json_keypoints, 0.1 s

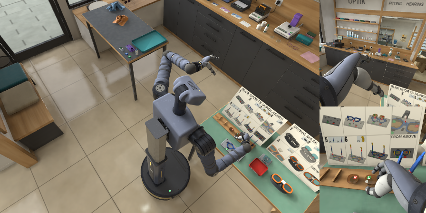R 555 -231 881, 7 64 -77, 99 -11 1, 30, tips 15 16 124, 15 78 125, 6 44 74, -10 40 66, -22 39 60. L 478 150 1403, 69 -44 -57, -70 -62 -36, 96, tips 15 12 123, 21 -106 124, 4 -106 125, -13 -107 122, -28 -104 102. Base. Camera -400 -448 2372, 32 46 -83, 83 -56 1
{"right": {"points": [545.8, -307.5, 972.9, 529.7, -228.5, 880.5, 579.7, -233.9, 880.9], "thumb": [14.7, 15.6, 123.8], "index": [15.2, 78.2, 125.3], "middle": [6.4, 43.6, 73.8], "ring": [-10.2, 40.1, 66.1], "little": [-21.7, 39.4, 59.6]}, "left": {"points": [395.6, 203.3, 1471.9, 437.5, 114.1, 1382.1, 518.7, 185.7, 1423.8], "thumb": [15.0, 12.0, 123.1], "index": [21.1, -105.6, 124.2], "middle": [4.0, -106.2, 125.3], "ring": [-12.6, -106.9, 121.5], "little": [-28.2, -104.4, 102.2]}, "base": [0.0, 0.0, 0.000]}

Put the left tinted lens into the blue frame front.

{"right": {"points": [545.9, -307.5, 973.2, 533.6, -228.9, 880.9, 576.1, -233.5, 881.2], "thumb": [14.7, 20.6, 124.8], "index": [15.2, 73.7, 125.3], "middle": [6.4, 43.6, 73.9], "ring": [-10.3, 40.2, 65.5], "little": [-21.0, 39.5, 58.9]}, "left": {"points": [395.6, 203.2, 1471.8, 437.5, 114.0, 1382.1, 518.7, 185.7, 1423.8]}}
